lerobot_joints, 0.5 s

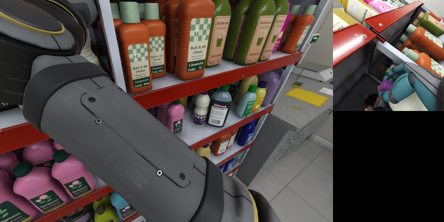R joints -86 14 0 45 106 -51 -24, 236 492 1587, 26 94 21, 96 -26 -4, 24, tips 11 19 104, 20 55 105, 6 57 105. Torso joints 585. Base. Head 23 36. Camera 20 194 1573, 74 31 -59, 39 -92 0
{"j1.pos": -85.7, "j2.pos": 13.8, "j3.pos": 0.0, "j4.pos": 45.3, "j5.pos": 106.1, "j6.pos": -50.7, "j7.pos": -24.5, "grip.pos": 30, "thumb_x.pos": 10.9, "thumb_y.pos": 19.2, "thumb_z.pos": 104.2, "index_x.pos": 20.2, "index_y.pos": 55.3, "index_z.pos": 105.0, "middle_x.pos": 5.7, "middle_y.pos": 57.2, "middle_z.pos": 105.0, "t1.pos": 585.4, "forward.pos": 0.0, "left.pos": 0.0, "turn_left.pos": 0.0, "pan.pos": 22.8, "tilt.pos": 36.4}

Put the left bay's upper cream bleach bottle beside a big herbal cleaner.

{"j1.pos": -85.1, "j2.pos": 16.5, "j3.pos": 0.8, "j4.pos": 39.1, "j5.pos": 108.2, "j6.pos": -51.6, "j7.pos": -28.5, "grip.pos": 12, "thumb_x.pos": 15.9, "thumb_y.pos": 37.1, "thumb_z.pos": 99.2, "index_x.pos": 19.1, "index_y.pos": 46.6, "index_z.pos": 102.5, "middle_x.pos": 5.3, "middle_y.pos": 48.6, "middle_z.pos": 102.1, "t1.pos": 585.7, "forward.pos": 0.0, "left.pos": 0.0, "turn_left.pos": 0.0, "pan.pos": 22.7, "tilt.pos": 36.4}
